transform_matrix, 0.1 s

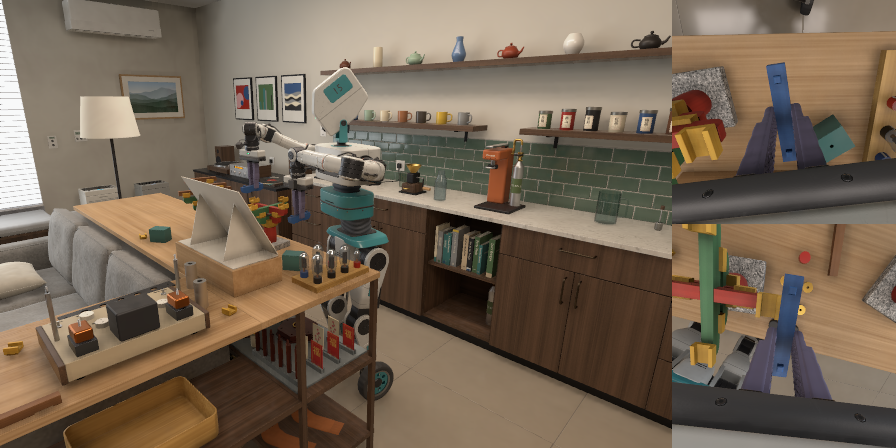R 454 -157 272, 0 0 -100, 36 -93 0, 19. L 366 137 183, -1 0 -100, -36 93 0, 19. Base. Camera 1136 1720 661, -49 -82 -28, -86 52 0
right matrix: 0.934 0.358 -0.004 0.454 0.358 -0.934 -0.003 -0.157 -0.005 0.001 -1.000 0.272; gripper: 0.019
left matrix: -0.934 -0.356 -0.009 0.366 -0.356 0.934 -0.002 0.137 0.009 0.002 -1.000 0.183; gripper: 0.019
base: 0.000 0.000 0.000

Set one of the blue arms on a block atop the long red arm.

right matrix: 0.934 0.358 -0.001 0.458 0.358 -0.934 0.001 -0.132 0.000 -0.001 -1.000 0.272; gripper: 0.008
left matrix: -0.935 -0.355 -0.006 0.370 -0.355 0.935 -0.006 0.130 0.008 -0.004 -1.000 0.189; gripper: 0.008
